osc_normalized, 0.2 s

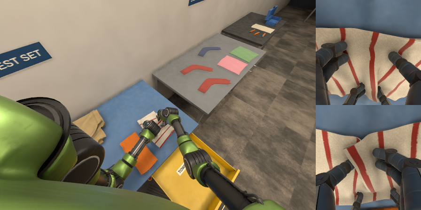R 526 152 817, -10 4 -99, -51 -86 1, 23, tips 0 -23 145, 12 15 145, -12 18 146. L 424 200 818, 9 -8 -99, 51 86 -2, 66, tips 0 42 146, 12 -42 146, -12 -40 147. Base. Head 20 55. Camera 100 26 1713, 54 20 -82, 34 -94 0

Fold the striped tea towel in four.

[-0.004, 0.000, 0.004, 0.000, 0.000, 0.000, 0.15, 0.000, -0.054, -0.002, 0.000, 0.067, -0.003, 0.000, 0.067, -0.007, 0.000, 0.000, 0.000, 0.000, 0.000, 0.000, -0.11, 0.000, -0.013, 0.000, 0.000, 0.018, -0.002, 0.000, 0.009, 0.000, 0.000, 0.000, 0.000, 0.000, 0.000]
